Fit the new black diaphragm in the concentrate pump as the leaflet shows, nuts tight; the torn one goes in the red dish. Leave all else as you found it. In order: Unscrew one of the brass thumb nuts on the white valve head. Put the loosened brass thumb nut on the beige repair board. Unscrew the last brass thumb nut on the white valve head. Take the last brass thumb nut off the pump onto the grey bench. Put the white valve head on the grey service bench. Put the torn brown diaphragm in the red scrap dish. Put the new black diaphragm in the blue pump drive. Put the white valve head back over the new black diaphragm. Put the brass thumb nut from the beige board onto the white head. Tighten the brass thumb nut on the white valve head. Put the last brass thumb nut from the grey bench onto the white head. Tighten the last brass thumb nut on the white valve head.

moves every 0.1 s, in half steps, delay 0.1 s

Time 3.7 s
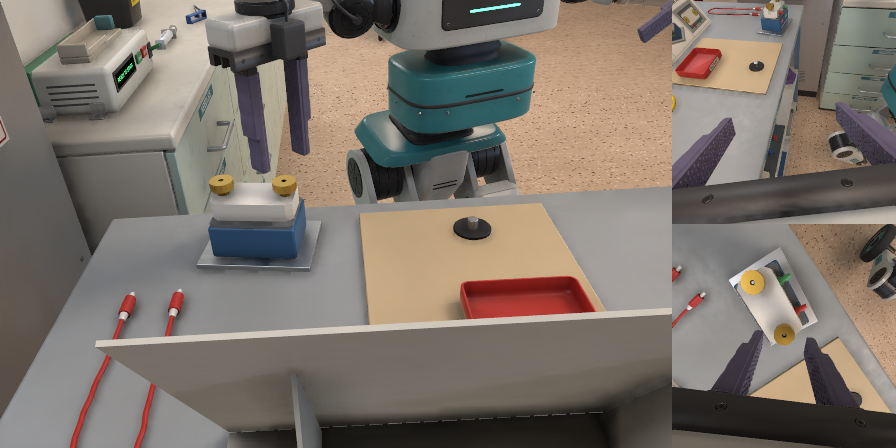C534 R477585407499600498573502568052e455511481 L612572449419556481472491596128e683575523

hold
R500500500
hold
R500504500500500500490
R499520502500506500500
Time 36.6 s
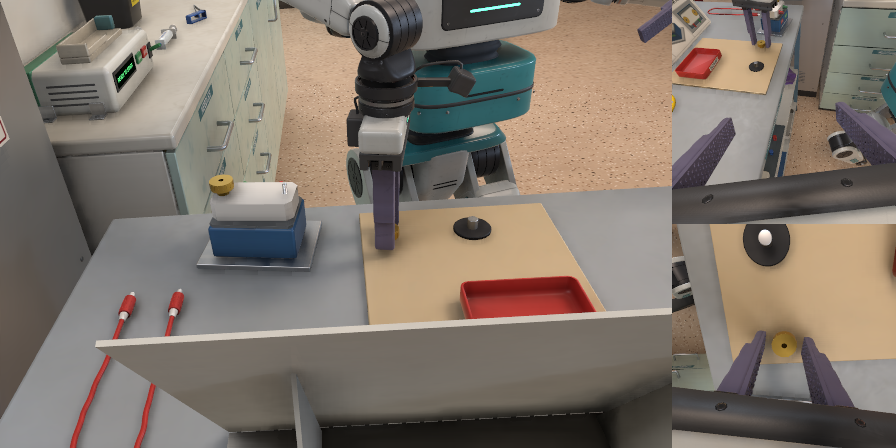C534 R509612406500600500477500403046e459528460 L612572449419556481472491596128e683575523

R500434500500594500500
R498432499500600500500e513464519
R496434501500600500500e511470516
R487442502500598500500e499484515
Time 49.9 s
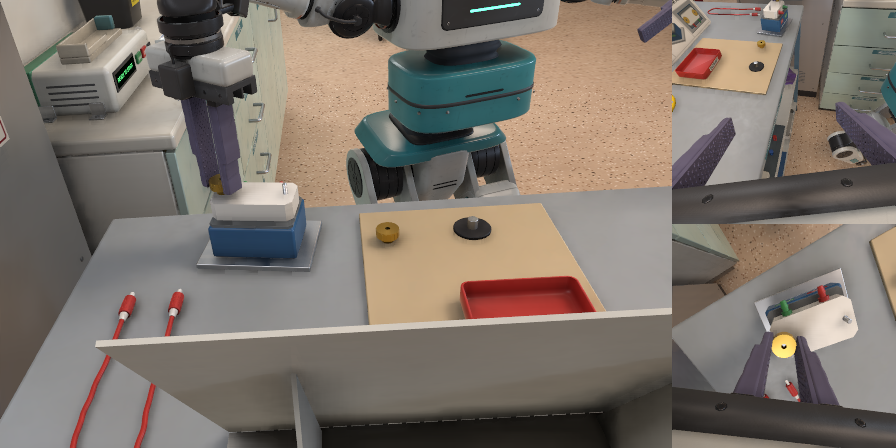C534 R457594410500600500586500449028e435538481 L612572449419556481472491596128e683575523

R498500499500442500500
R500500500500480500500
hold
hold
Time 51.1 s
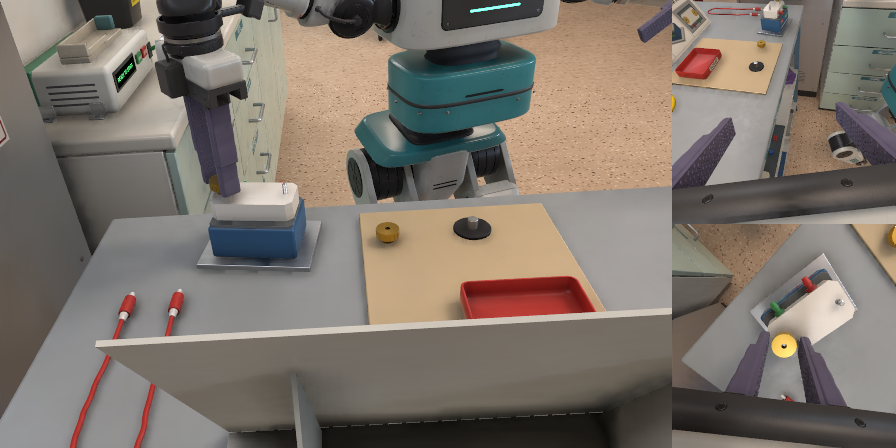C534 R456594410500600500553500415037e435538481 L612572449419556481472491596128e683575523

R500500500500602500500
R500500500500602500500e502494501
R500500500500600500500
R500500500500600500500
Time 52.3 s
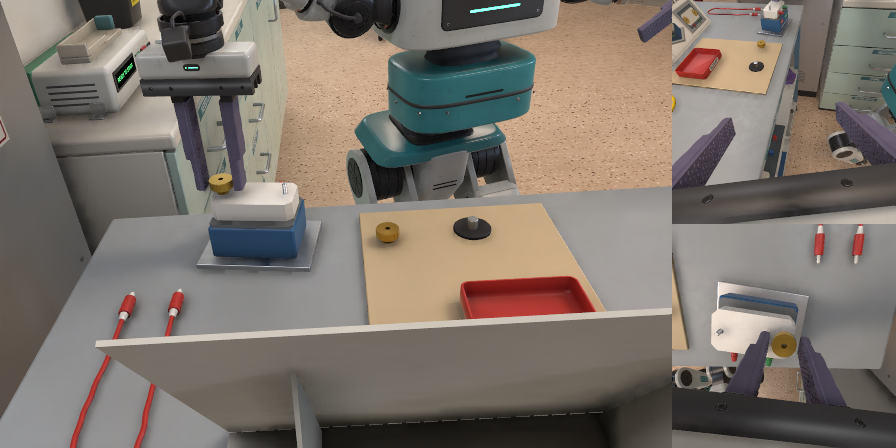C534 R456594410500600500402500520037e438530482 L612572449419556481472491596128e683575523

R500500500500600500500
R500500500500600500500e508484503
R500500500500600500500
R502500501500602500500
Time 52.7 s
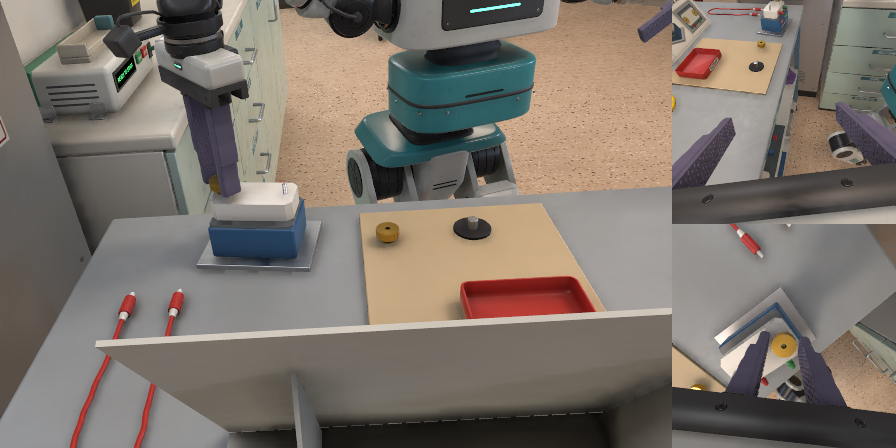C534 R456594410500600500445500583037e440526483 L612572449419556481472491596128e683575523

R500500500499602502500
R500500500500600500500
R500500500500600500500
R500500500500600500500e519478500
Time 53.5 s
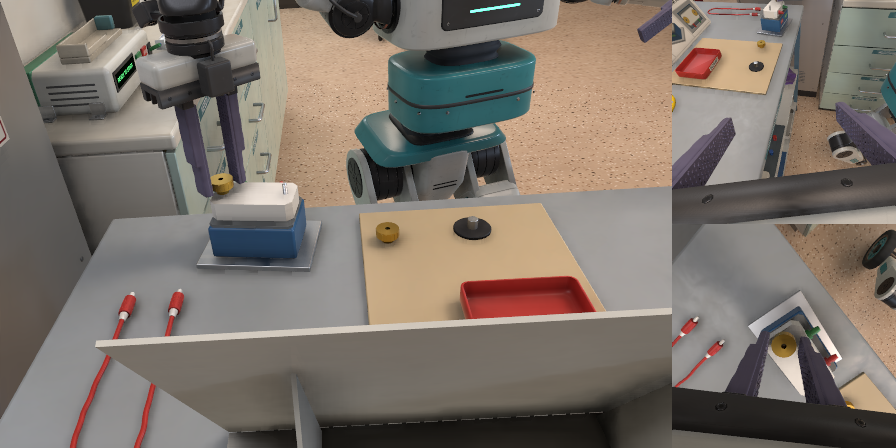C534 R457594410500600500579500562037e449515484 L612572449419556481472491596128e683575523

R500500500500456500500
R500500500500416500500
R502500501503402499500
R500500500503400499500
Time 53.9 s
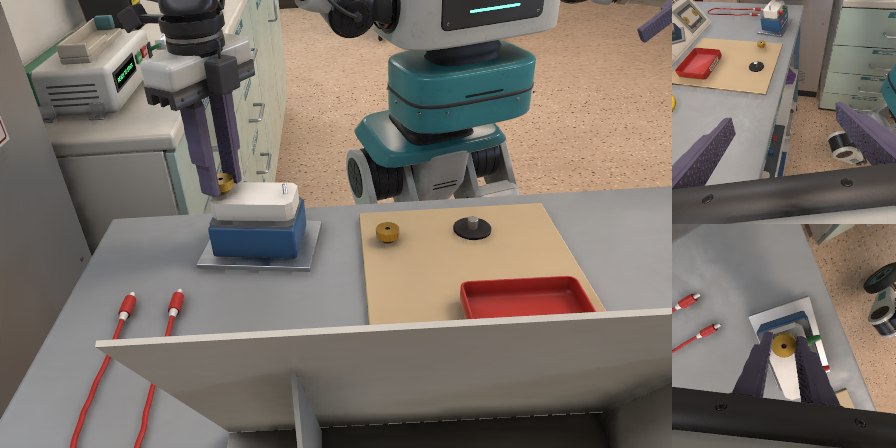C534 R457594410500600500548500588029e447517484 L612572449419556481472491596128e683575523

R500500500500398500500
R500500500500398500490e477530501
R500500500501400498500
R500500500501400498500
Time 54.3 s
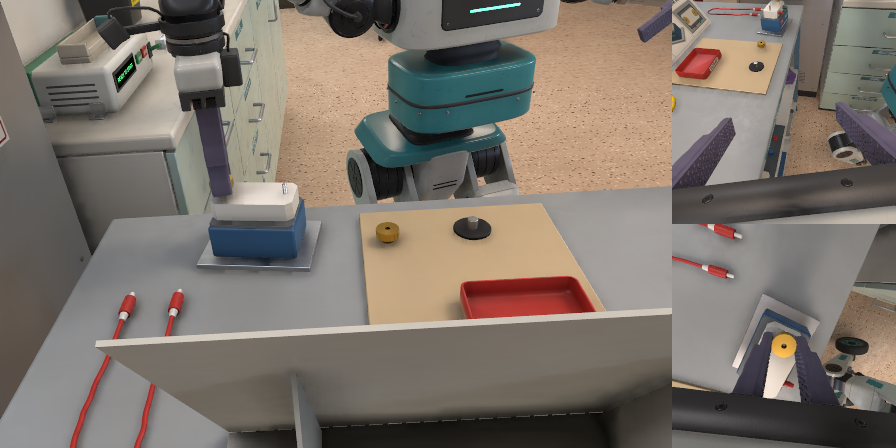C534 R457594410500600500472500596029e442523483 L612572449419556481472491596128e683575523

R500500500500398500500
R500500500500398500500
R500500500500400500500
R500500500500400500500
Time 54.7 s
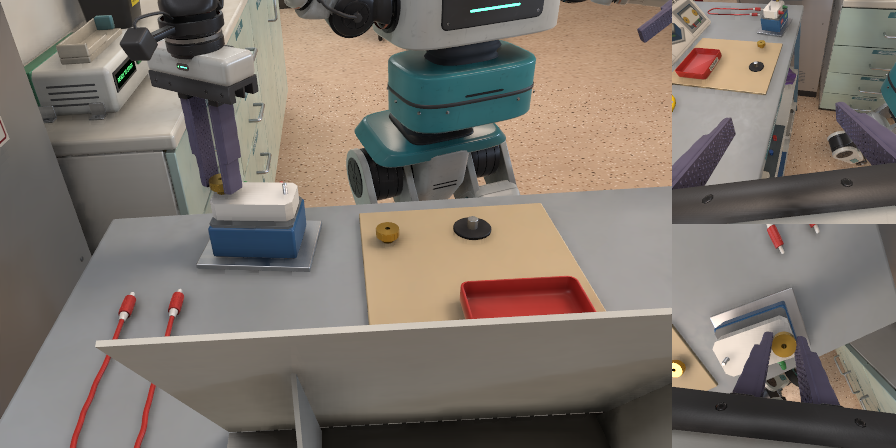C534 R457594410500600500413500549029e439528483 L612572449419556481472491596128e683575523

R500500500501398498500
R500500500501398498500
R502500501500400500500
R502500501501400498500
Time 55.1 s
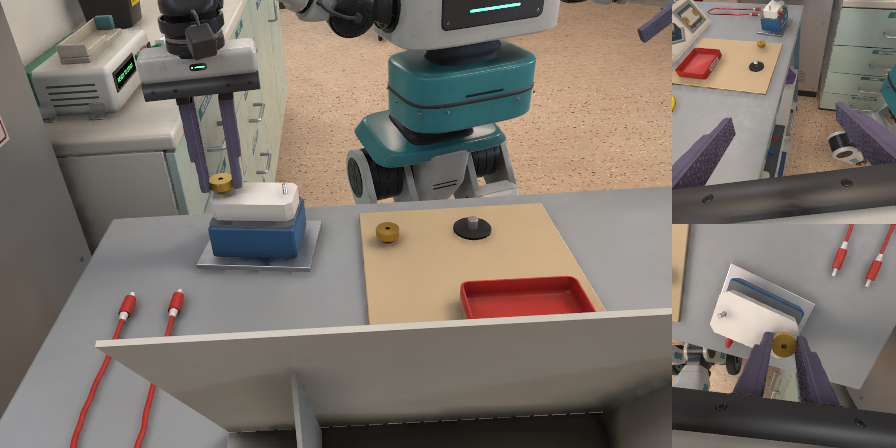C534 R456594410499600500404499473029e438531482 L612572449419556481472491596128e683575523

R502500501501398498500
R502500501501398498500e492520497
R502500501501400498500
R502500501501400498500
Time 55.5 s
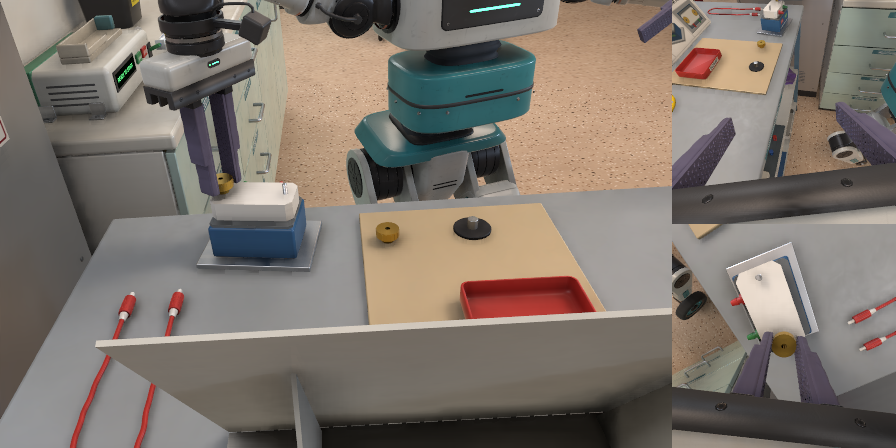C534 R456594410499600500450500413029e436535482 L612572449419556481472491596128e683575523

R502500501501398498500
R502500501501398498500
R502500501503400499500
R502500501502400501500
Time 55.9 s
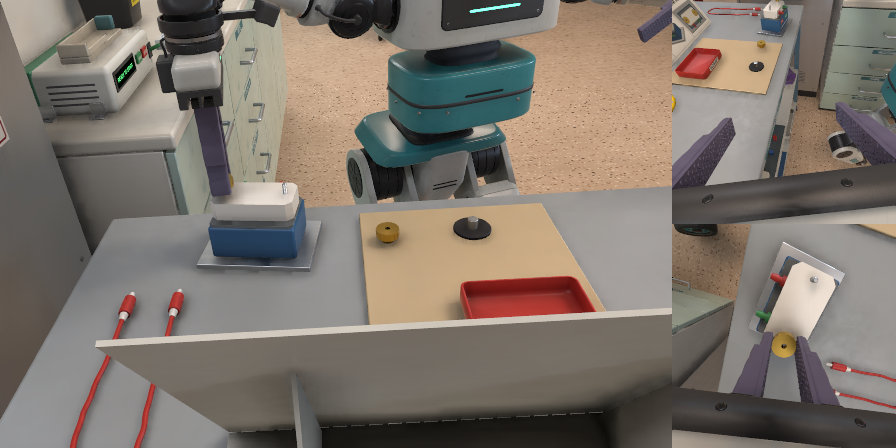C534 R456594410500600500526500403029e435537481 L612572449419556481472491596128e683575523

R502500501500398500500
R502500501500398500500
R502500501500400500500e497512497
R502500501500406500500
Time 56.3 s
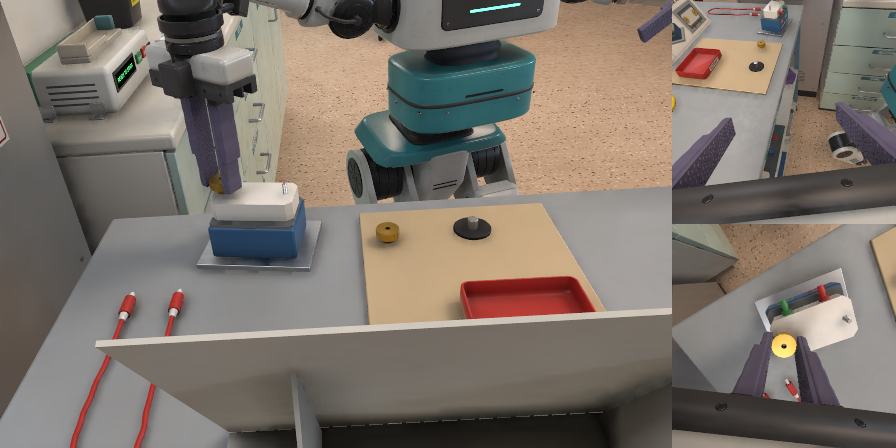C534 R456594410500600500586500449029e435538481 L612572449419556481472491596128e683575523

R502500501500442500500
R502500501502480501500
hold
hold
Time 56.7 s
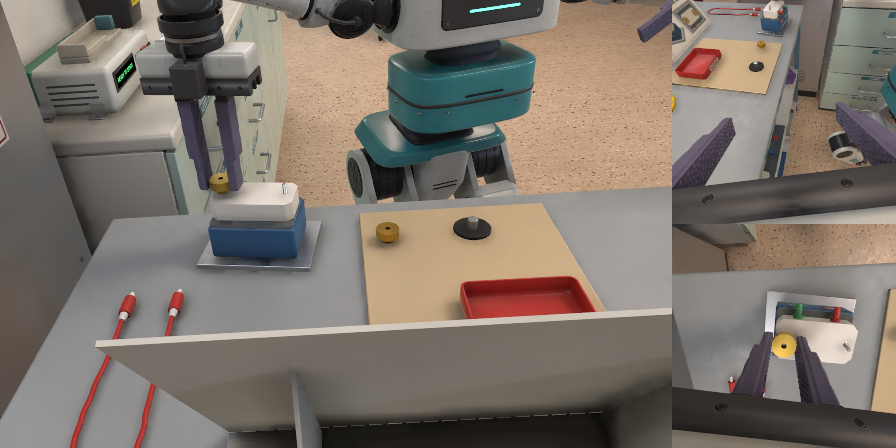C534 R456594410500600500599500483029e435539480 L612572449419556481472491596128e683575523

R501500503500504500514
R501500503500512500508
R502500501500546500500
R502500501500584500500
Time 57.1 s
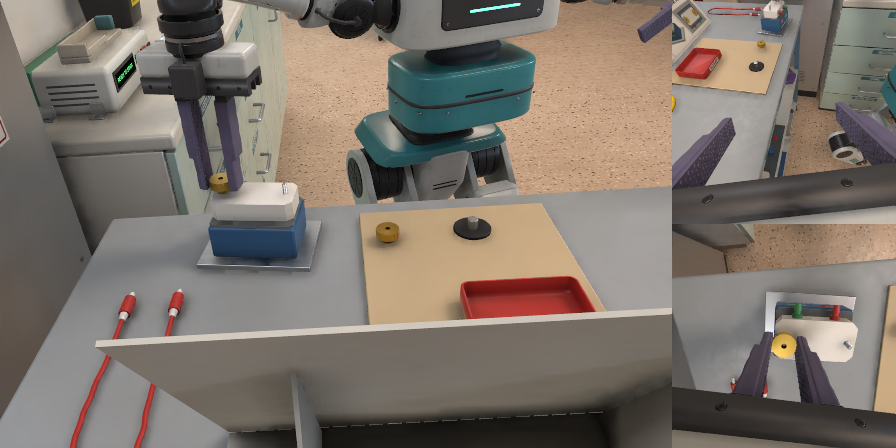C534 R456594410500600500597500475029e435539480 L612572449419556481472491596128e683575523

R502500501500602500500
R500500500500604500500e500498500
R498500499500602500500
R498500499500600500500
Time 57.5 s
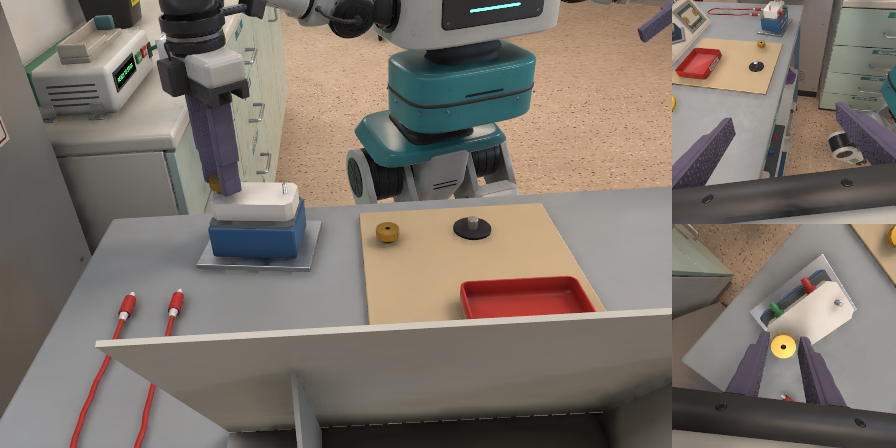C534 R457594410500600500553500415037e435538481 L612572449419556481472491596128e683575523

R500500500500600500500
R500500500500600500500
R500500500500602500500
R500500500500602500500
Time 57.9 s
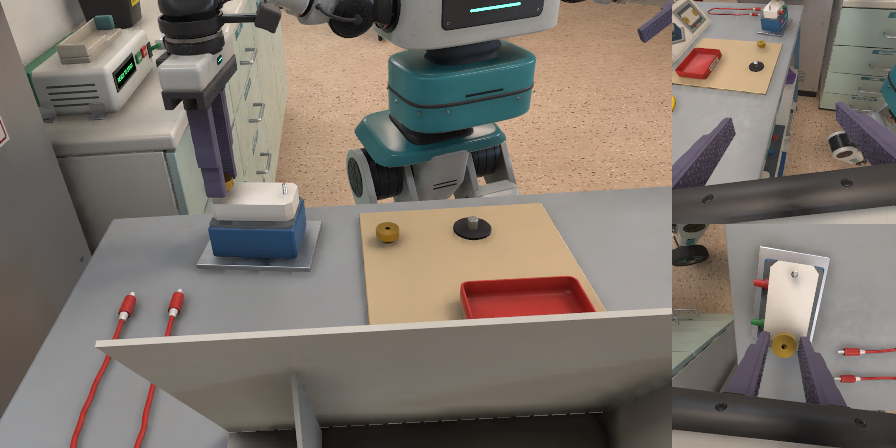C534 R457594410500600500479500402037e436536481 L612572449419556481472491596128e683575523

R500498500498600499500e501494503
R500498500498600499500
R500502500500602500500
R500500500500602500500
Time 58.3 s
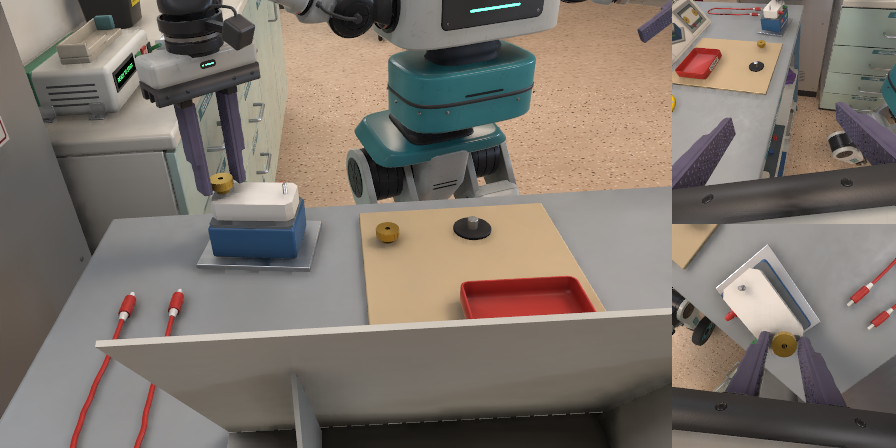C534 R457594410500600500416500446037e436534482 L612572449419556481472491596128e683575523

R500500500500600500500e504490501
R500500500500600500500
R500500500500600500500
R500500500500600500500
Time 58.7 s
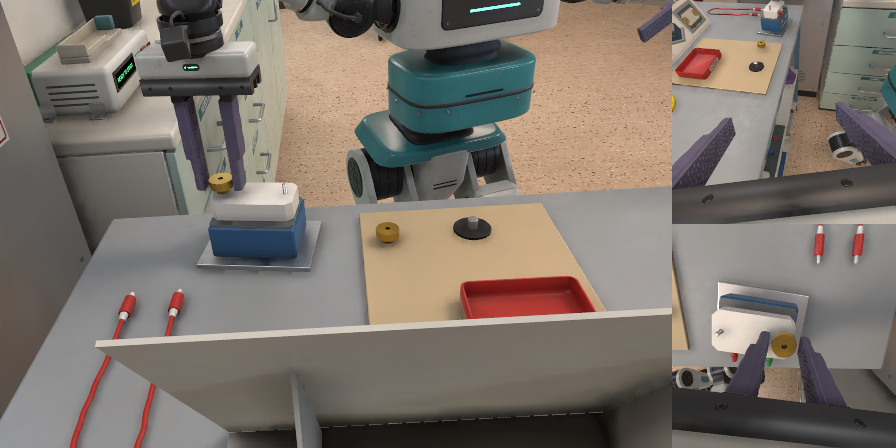C534 R457594410500600500402500521037e438531482 L612572449419556481472491596128e683575523

R502500501500602500500
R500500500500602500500
R500500500500600500500e510482501
R500500500502600501500
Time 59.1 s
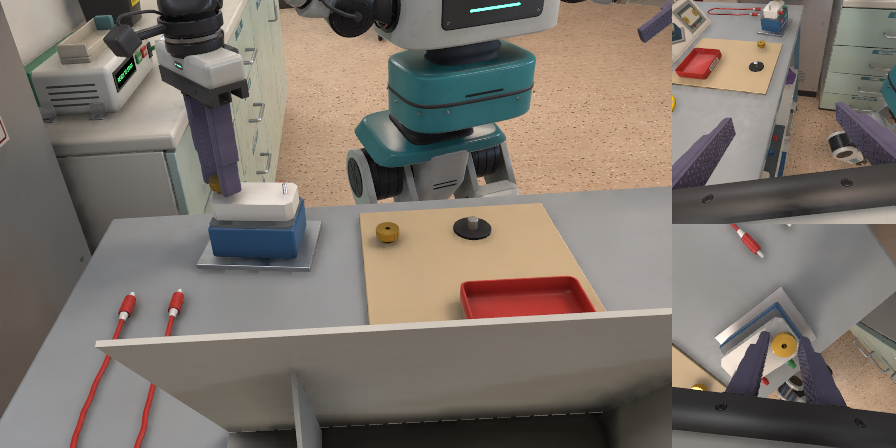C534 R457594410500600500445500584037e440526483 L612572449419556481472491596128e683575523

R500500500500600500500
R500498500500600500500
R500498500500602500500
R500500500502602501500e519478500
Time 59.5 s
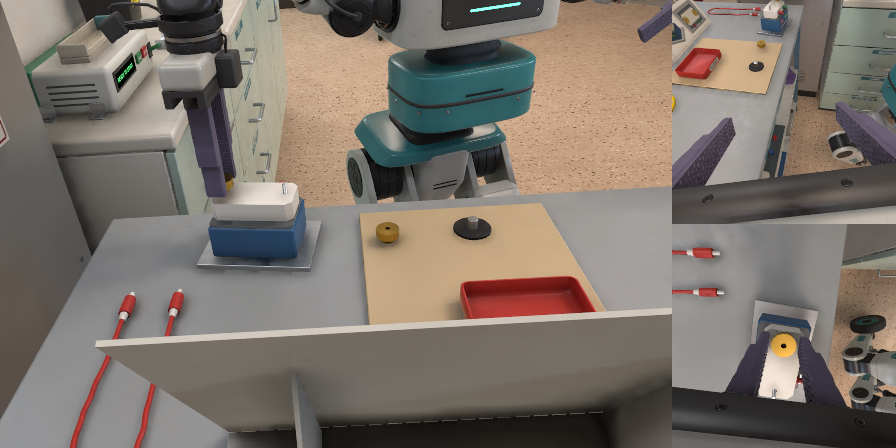C534 R457594410500600500519500598037e443521484 L612572449419556481472491596128e683575523

R502500501502600501500
R500500500500592500484
R500500500500556500500
R500500500500508500500
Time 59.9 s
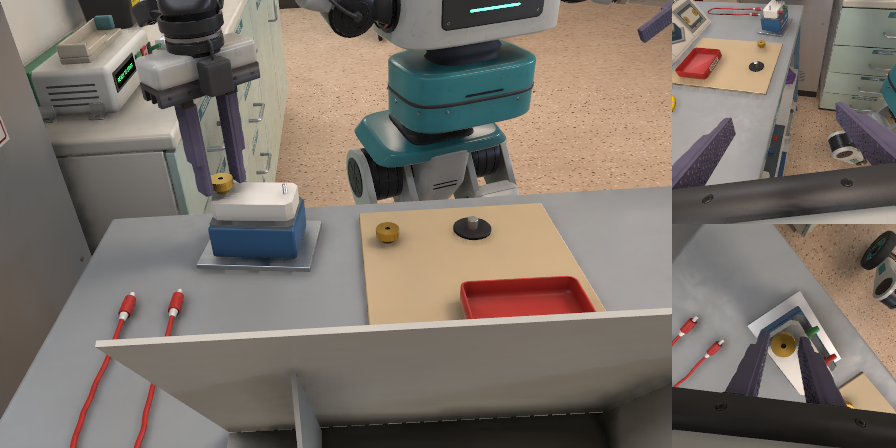C534 R457594410500600500579500562036e448516483 L612572449419556481472491596128e683575523

R502500501500456500500
R502500501500416500500
R500500500500400500500
R500500500500398500500
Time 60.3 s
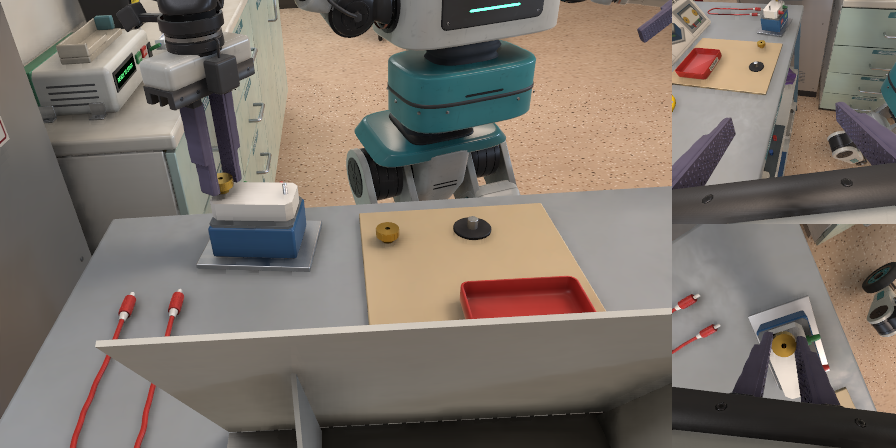C534 R457594410500600500548500588029e446517483 L612572449419556481472491596128e683575523

R500500500500398500500
R500500500500400500500
R500500500500400500500e480530498
R500500500501398498500
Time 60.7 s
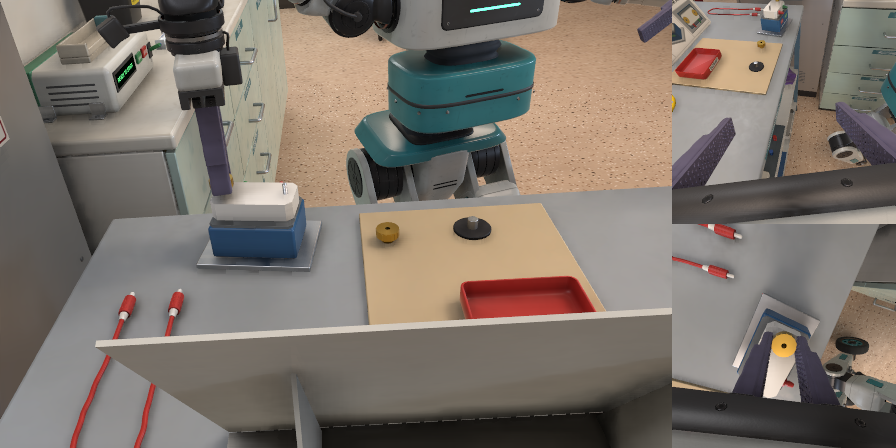C534 R457594410499600500472500596029e442523483 L612572449419556481472491596128e683575523

R500500500501398498500
R500500500500400500500
R500500500500400500500
R500500500500400500500
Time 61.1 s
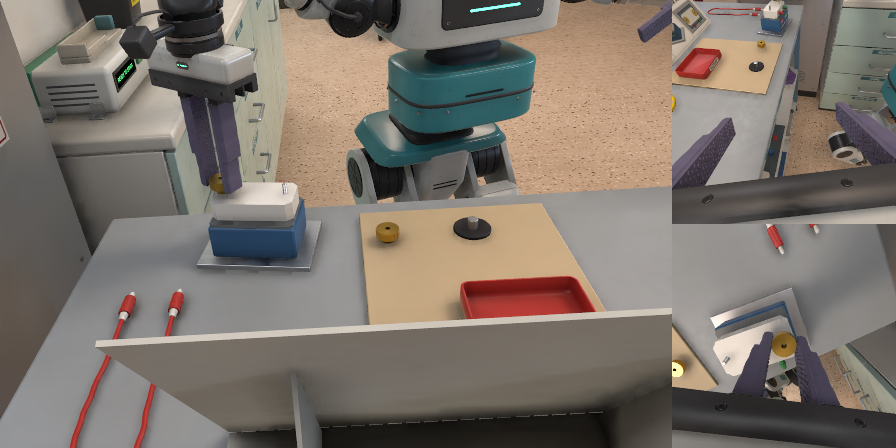C534 R457593410500600500413500549029e439528483 L612572449419556481472491596128e683575523

R500500500500398500500
R500500500500398500500
R500500500500400500500
R502500501501400498500
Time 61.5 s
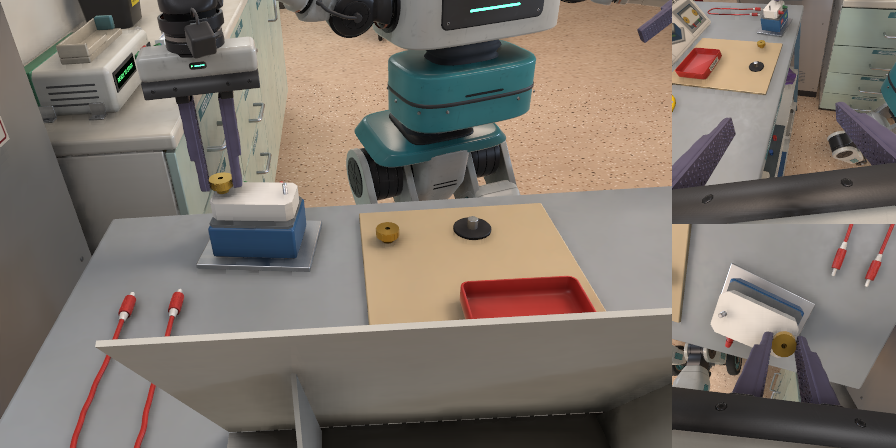C534 R456593410500600500404500473029e437531482 L612572449419556481472491596128e683575523

R502500501501398498500
R502500501500398500500e493518496
R502500501500400500500
R502500501501400498500
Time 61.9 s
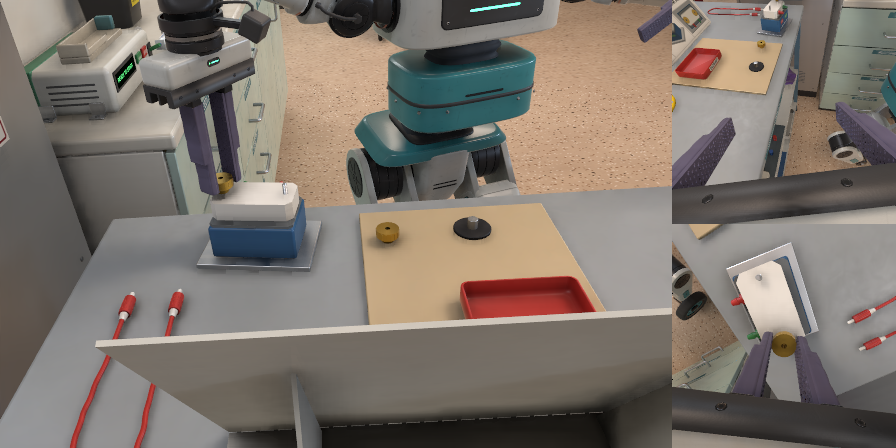C534 R456593410500600500450500413029e436535481 L612572449419556481472491596128e683575523

R502500501501398498500
R502500501500398500500
R502500501500398500500
R502500501503400499500
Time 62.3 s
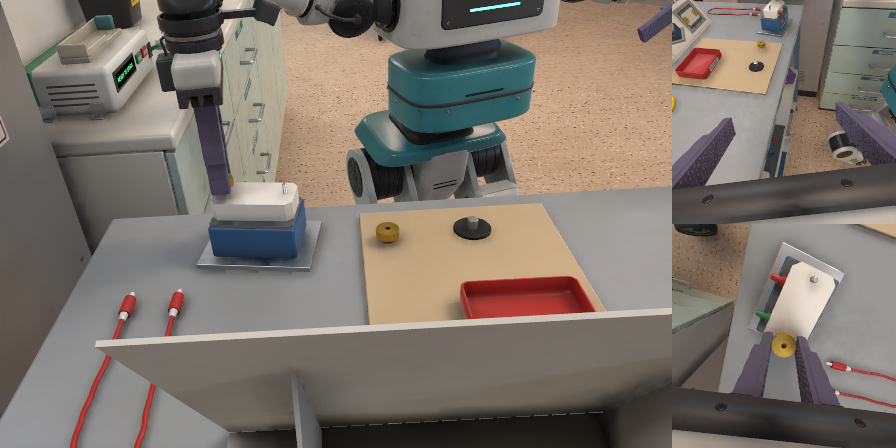C534 R456593410500600500526500403029e435537481 L612572449419556481472491596128e683575523

R502500501502400501500
R502500501500398500500e497514497
R502500501500398500500
R502500501500406500500
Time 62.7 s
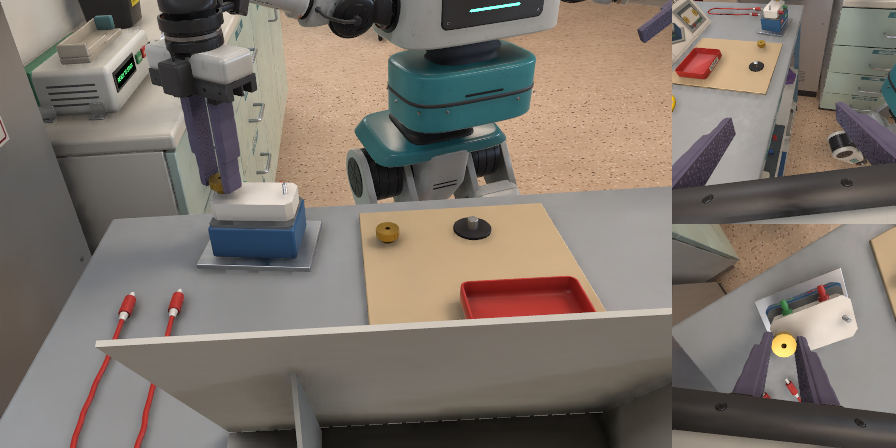C534 R456593410500600500586500450029e435539481 L612572449419556481472491596128e683575523

R502500501500442500500
hold
hold
hold
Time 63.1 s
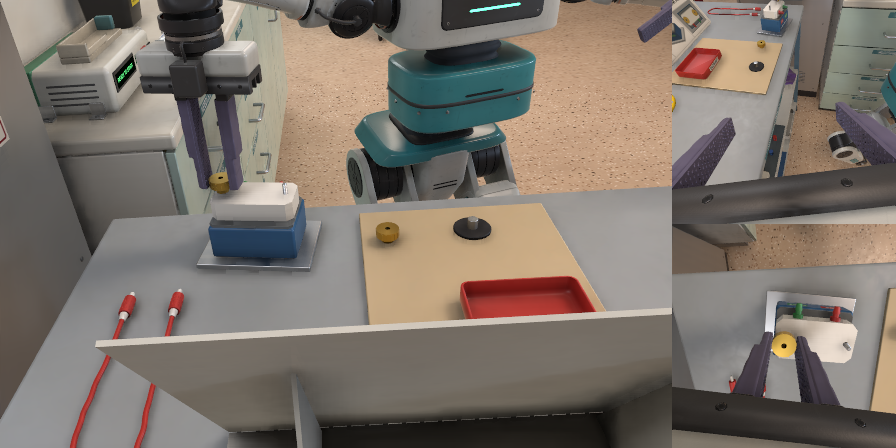C534 R456593410500600500598500483029e435540480 L612572449419556481472491596128e683575523

R502500501502502501515
R502500501502510501508
R502500501500546500500
R502500501500584500500
R502500501500600500500
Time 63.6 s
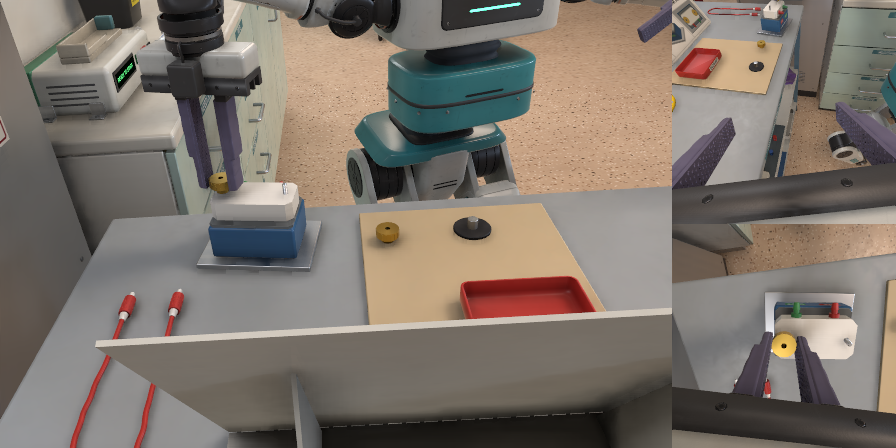C534 R457593410500600500595500468030e435539480 L612572449419556481472491596128e683575523

R500500500500604500500e499500502
R498500499500602500500
R498502499500600500500
R500500500500600500500
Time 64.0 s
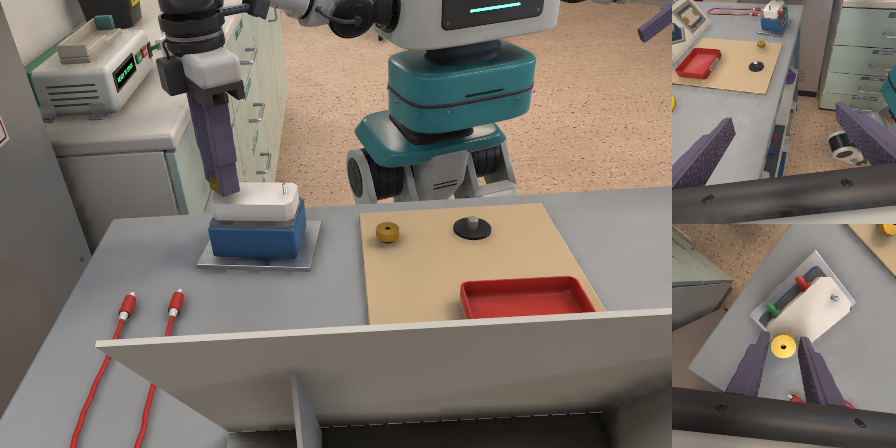C534 R457593410500600500545500411037e435538480 L612572449419556481472491596128e683575523

R500500500500602500500
R500500500500602500500
R500500500500600500500
R500500500498600499500e499498504
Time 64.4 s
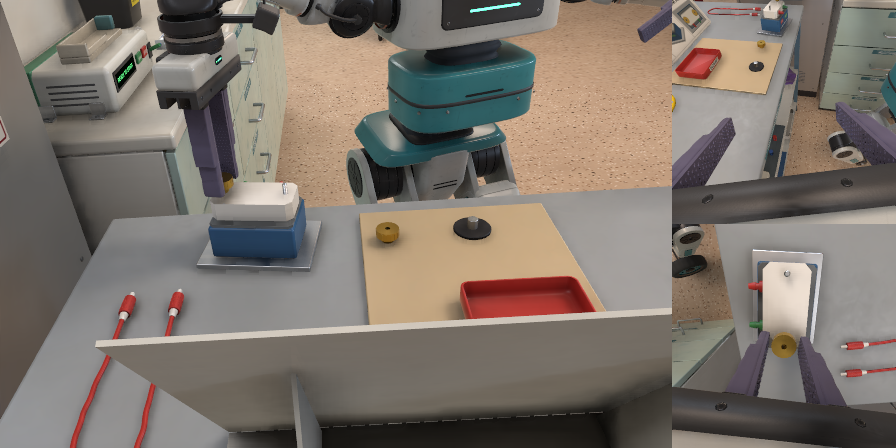C534 R457594410500600501469501405037e436535481 L612572449419556481472491596128e683575523

R500500500500600500500
R500500500500600500500
R500498500499602502500
R500498500500602500500
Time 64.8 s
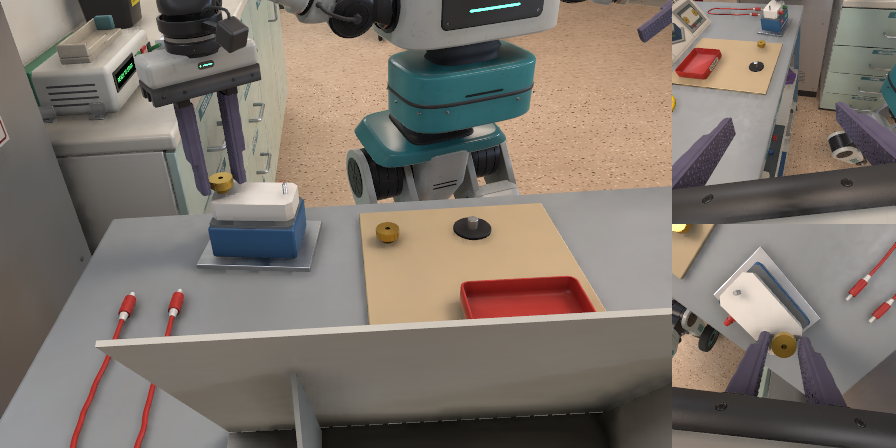C534 R457594410500600500411500453037e437533482 L612572449419556481472491596128e683575523

R500500500500600500500
R500502500500600500500e503490503
R500500500500600500500
R500500500500600500500
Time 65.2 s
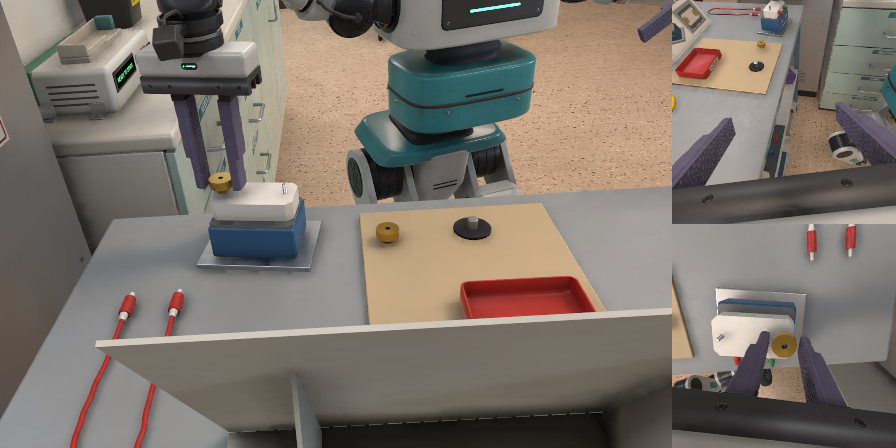C534 R457593410500600500404500529037e438530482 L612572449419556481472491596128e683575523

R500500500499602502500
R500500500500602500500
R500500500500600500500
R500500500500600500500
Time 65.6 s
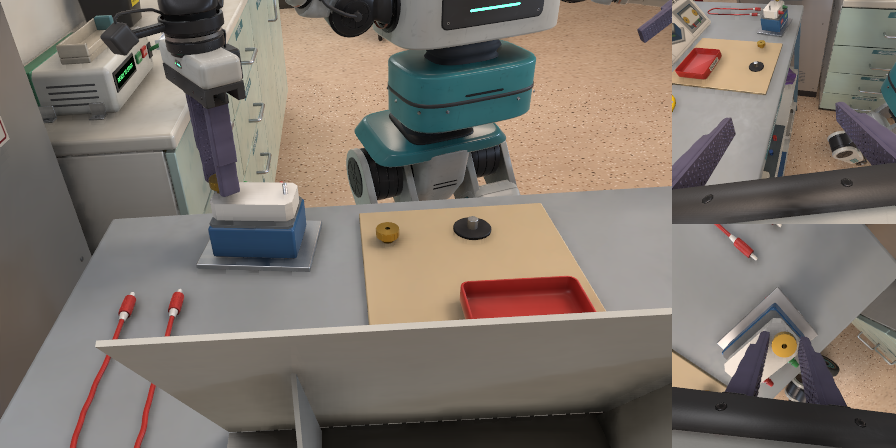C534 R457594410500600500453500588037e440525483 L612572449419556481472491596128e683575523

R502498501500600500500e514480502
R500500500500600500500
R500500500500600500500
R500500500500600500500
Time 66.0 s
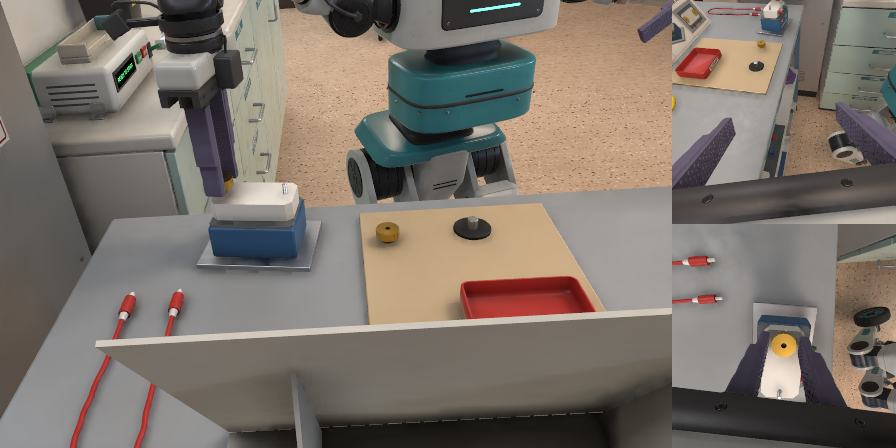C534 R457594410500600500528500596037e444520484 L612572449419556481472491596128e683575523

R500500500502594501484
R500500500502556501500
R500500500500508500500
R499500502498456499500e482516503
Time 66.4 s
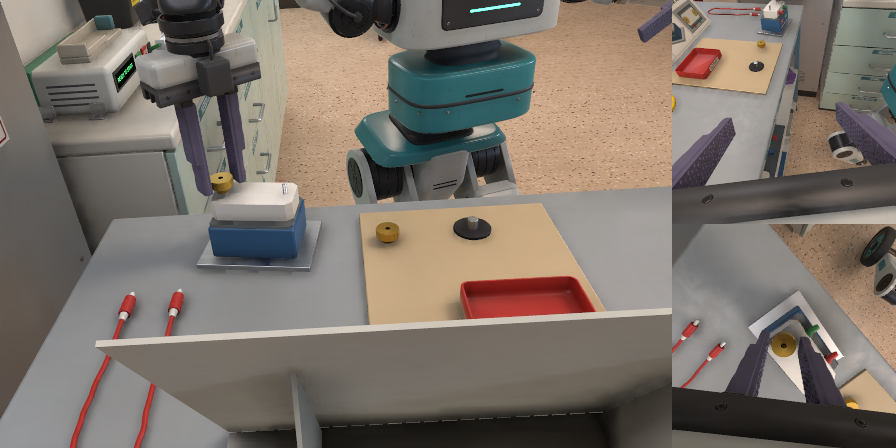C534 R457593410500600500579500561037e449515483 L612572449419556481472491596128e683575523

R500500500500418500500
R502498501500404500500
R502498501500400500500
R502498501501400498490
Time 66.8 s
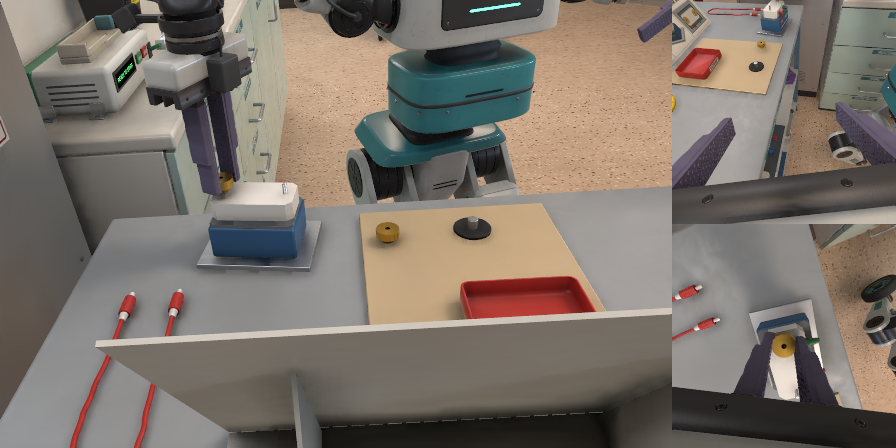C534 R456593410499600500539500592027e445519483 L612572449419556481472491596128e683575523

R500498500501400498500
R500498500501400498500
R502498501501402498500
R502498501500402500500e487524496
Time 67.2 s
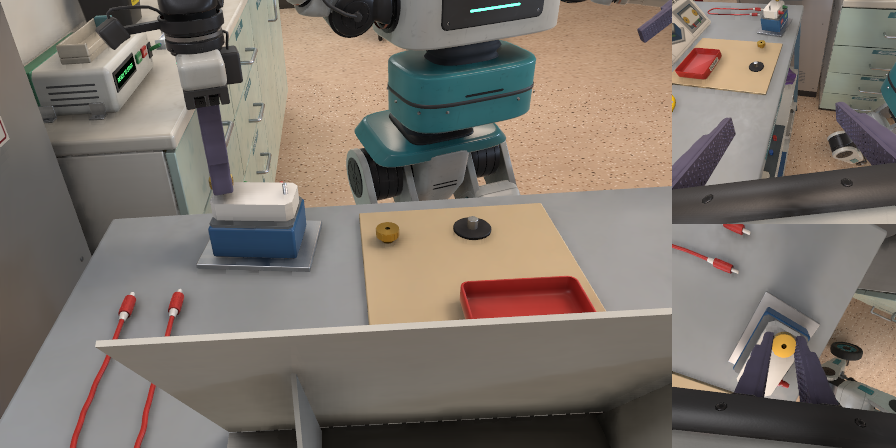C534 R456593410500600500464500593027e441524483 L612572449419556481472491596128e683575523

R502496501500400500500
R500496500501400498500
R500496500501402498500
R500496500500402500500
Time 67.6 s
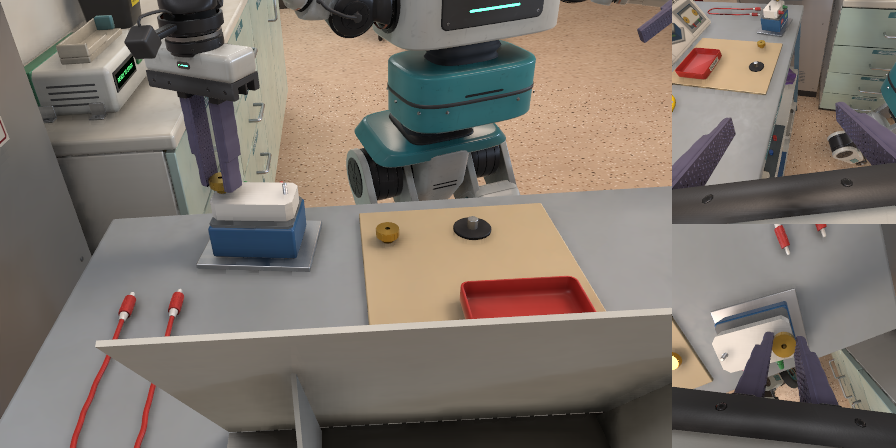C534 R456593410500600500409500542027e438529483 L612572449419556481472491596128e683575523

R502496501500400500500
R502496501500400500500
R502496501500400500500
R500496500500400500500
